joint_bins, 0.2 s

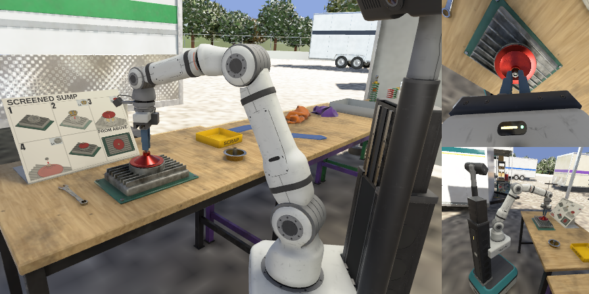R joints 29 20 85 0 75 -33, 532 -265 129, 0 0 -100, 7 -100 0, 12. Torso joints 302. Base. Camera 213 685 461, 7 -94 -32, -100 -8 3

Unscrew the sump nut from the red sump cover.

128 128 128 128 128 58 0 128 128 128 128
